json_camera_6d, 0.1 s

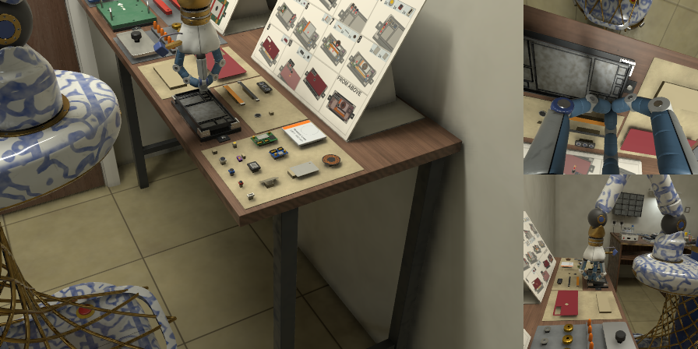R -128 -188 1263, 2 80 60, -20 -58 79, 4, tips 0 -9 133, 9 5 133, -9 5 133. Base. Camera 1436, -2 -80 -60
{"arm": {"position": [-0.128, -0.188, 1.263], "rotation": [-0.979, 0.134, -0.152, -0.202, -0.580, 0.789], "gripper": 0.004, "thumb": [0.000, -0.009, 0.133], "index": [0.009, 0.005, 0.133], "middle": [-0.009, 0.005, 0.133]}, "base": [0.000, 0.000, 0.000]}

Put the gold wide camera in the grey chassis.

{"arm": {"position": [-0.127, -0.185, 1.264], "rotation": [-0.979, 0.135, -0.152, -0.202, -0.581, 0.789], "gripper": 0.000, "thumb": [0.000, -0.003, 0.128], "index": [-0.003, 0.000, 0.124], "middle": [0.003, -0.001, 0.123]}, "base": [0.000, 0.000, 0.000]}
